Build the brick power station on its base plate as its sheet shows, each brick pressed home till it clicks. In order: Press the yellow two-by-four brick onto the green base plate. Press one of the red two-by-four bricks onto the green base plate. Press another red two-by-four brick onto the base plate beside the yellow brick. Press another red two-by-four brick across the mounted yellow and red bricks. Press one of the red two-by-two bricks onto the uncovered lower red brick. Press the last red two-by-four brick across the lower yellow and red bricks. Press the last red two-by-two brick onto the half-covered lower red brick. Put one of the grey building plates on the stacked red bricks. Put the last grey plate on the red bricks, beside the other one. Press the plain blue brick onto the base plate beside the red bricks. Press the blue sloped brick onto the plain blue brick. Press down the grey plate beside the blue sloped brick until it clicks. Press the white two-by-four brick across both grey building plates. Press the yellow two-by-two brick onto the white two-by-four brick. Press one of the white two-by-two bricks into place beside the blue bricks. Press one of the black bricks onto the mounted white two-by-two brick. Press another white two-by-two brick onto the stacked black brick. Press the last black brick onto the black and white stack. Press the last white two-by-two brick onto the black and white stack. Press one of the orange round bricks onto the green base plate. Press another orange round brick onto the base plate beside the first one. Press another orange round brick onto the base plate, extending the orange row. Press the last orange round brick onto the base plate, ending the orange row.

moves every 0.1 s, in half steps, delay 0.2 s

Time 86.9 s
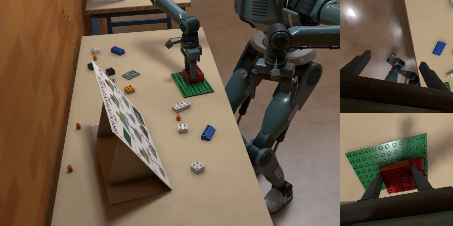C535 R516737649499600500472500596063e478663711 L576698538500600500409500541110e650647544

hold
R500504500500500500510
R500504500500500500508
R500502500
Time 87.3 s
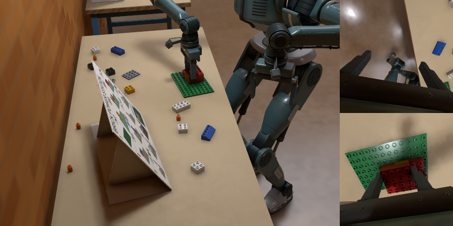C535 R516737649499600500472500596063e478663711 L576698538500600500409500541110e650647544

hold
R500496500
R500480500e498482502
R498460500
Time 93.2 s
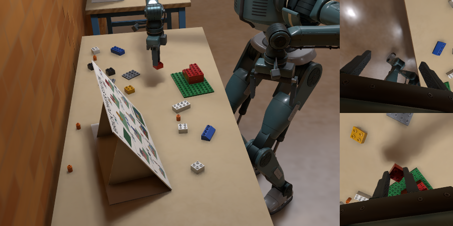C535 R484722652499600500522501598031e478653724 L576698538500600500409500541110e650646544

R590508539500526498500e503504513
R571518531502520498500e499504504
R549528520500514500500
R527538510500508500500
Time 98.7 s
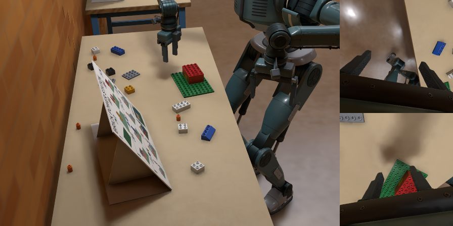C535 R493724663500600500556500583065e481654735 L576698538500600500409500541110e650647544

R387516511500520500500e500498500
R392518510500518500500e496502489
R402524508500516502500
R417530505500512502500
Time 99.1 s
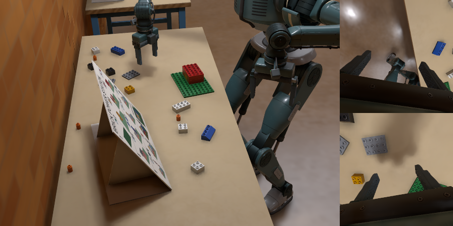C535 R469727665501600500568499574082e482654737 L576698538500600500409500541110e650646544

R442536504500508502500
R469538502500506502500
R490530500
R498514500
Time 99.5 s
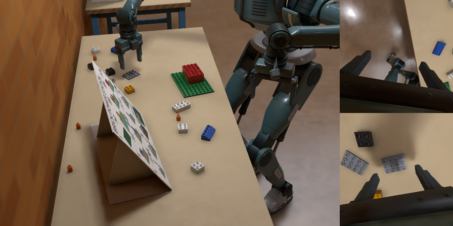C535 R454732667501600500573499568082e481657733 L576698538500600500409500541110e650646544

hold
R500500498500500500500
hold
hold
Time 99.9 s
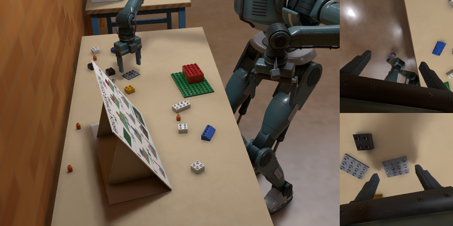C535 R452736667500600500574500567082e481658732 L576698538500600500409500541110e650646544

R500520498500498500500
R501540496500496500500
R502544498
R500536500
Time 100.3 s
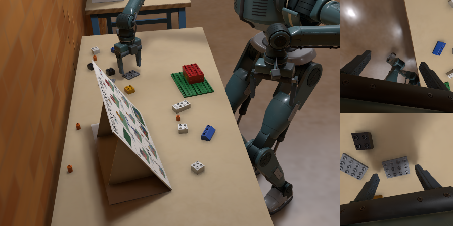C535 R452739666500600500573500568082e481659731 L576698538500600500409500541110e650646544

R500522500
R500508500
hold
R500502500500500500472
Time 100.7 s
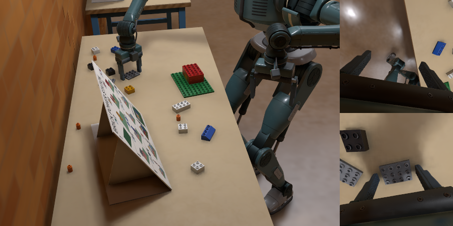C535 R452745666500600500573500568082e480662730 L576698538500600500409500541110e650646544

hold
hold
hold
R500502502
hold
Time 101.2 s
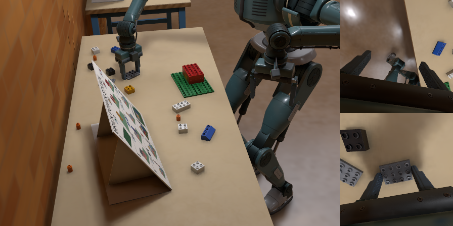C535 R452745666500600500573500568063e480662729 L576698538500600500409500541110e650646544

hold
hold
R500480500
R502456500500498500500
R507444497500488500500
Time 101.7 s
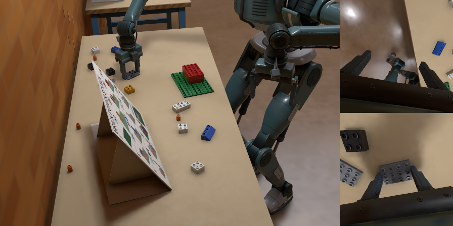C535 R452745666500600500573500568063e480662730 L576698538500600500409500541110e650646544

R517448497500476500500
R531460496500462500500e503476515
R546470495500450500500
R550478494500444500500
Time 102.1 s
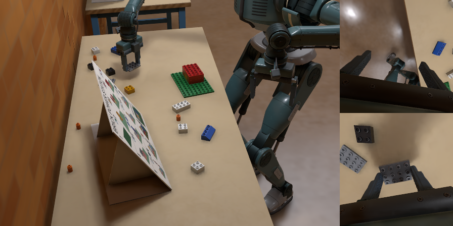C535 R454735666500600500567500575063e481658732 L576698538500600500409500541110e650646544

R550484496500444498500
R550488496500444498500
R548490496500444500500
R546490495500446500500
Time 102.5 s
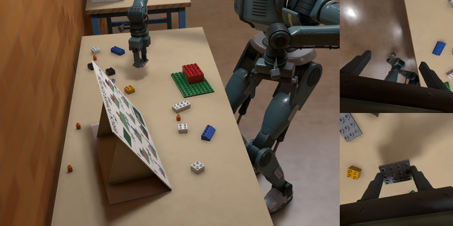C535 R466730665500600500527500596063e482656735 L576698538500600500409500541110e650646544

R546492495500444500500
R544494495500444500500
R544494495500446500500e498492498
R544492495500446500500e497490493
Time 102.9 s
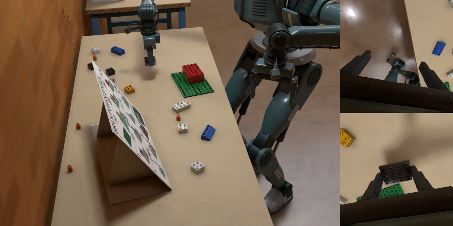C535 R475728664500600500490500600063e482655736 L576698538500600500409500541110e650646544

R544494495500446500500
R544494495500444498500
R544494497500444498500
R544494497500444500500
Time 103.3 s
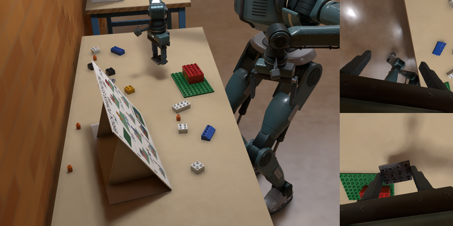C535 R486726663499600500446500584063e482654736 L576698538500600500409500541110e650646544

R544494495500446500500
R546496495502446500500
R548496496500444500500e494494480
R548496496500444500500e495492483
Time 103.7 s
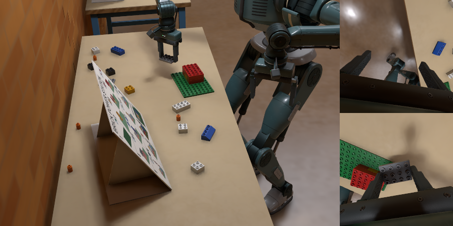C535 R495725662500600500416500555063e481654734 L576698538500600500409500541110e650646544

R548496494500446498500e493496476
R552500494500446498500e494496472
R552504494500446500500e492500470
R552512496500446500500e493506466
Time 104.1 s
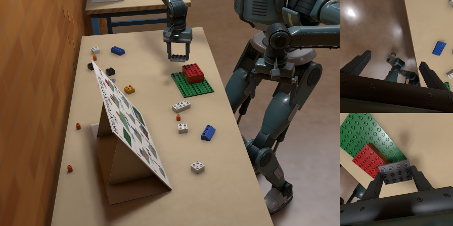C535 R506724661500600500401500516063e480653729 L576698538500600500409500541110e650646544

R548518496500450500500
R531528498500466500500
R513534499500482498500
R502522500500492498500
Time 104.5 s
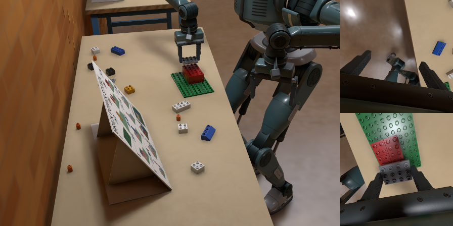C535 R516727660499600500403499477063e478654722 L576698538500600500409500541110e650647544

hold
R500500500
hold
hold
R500502502500500502500
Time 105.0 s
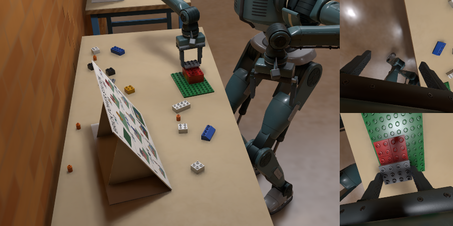C535 R517731660500600500404500472063e478656720 L576698538500600500409500541110e650646544

R499506504
R499508504500502500500
R498508500
R500508500
R500508500
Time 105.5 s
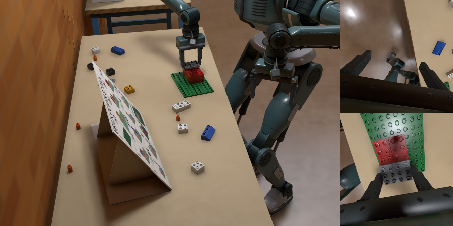C535 R517732660500600500404500472063e478657721 L576698538500600500409500541110e650646544

R500514500
R500524500
R500532500
R500540502
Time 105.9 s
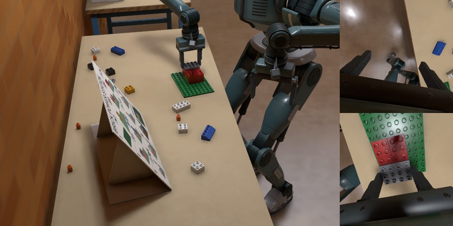C535 R517733660500600500404500473063e478657720 L576698538500600500409500541110e650646544

R500540502
R500530502500500500500
R500518502
R500506502
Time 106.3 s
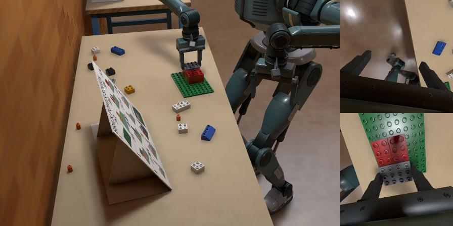C535 R517734660500600500404500473063e478658720 L576698538500600500409500541110e650646544

R500502500
hold
hold
hold
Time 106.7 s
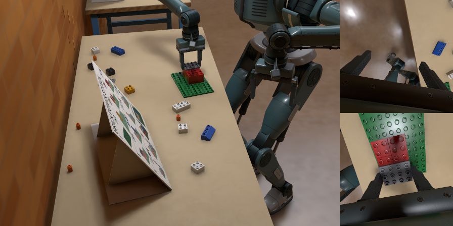C535 R517734660500600500404500473063e478658720 L576698538500600500409500541110e650647544

R500510500
R500518500
R500528502
R500536502
hold
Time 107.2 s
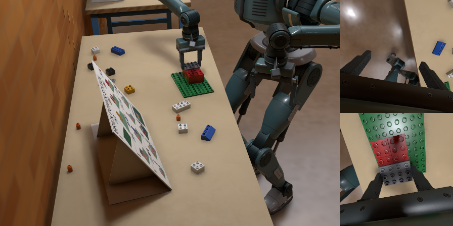C535 R517734660500600500404500473063e478658721 L576698538500600500409500541110e650646544

R500534502
R498502500
hold
hold
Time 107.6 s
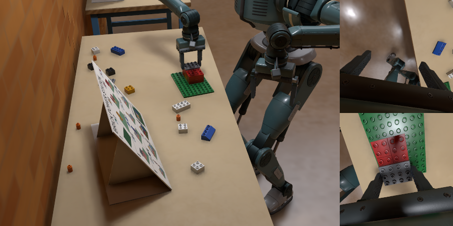C535 R517734660500600500404500473063e478659721 L576698538500600500409500541110e650646544

hold
hold
R502502502
R504500503500500500510
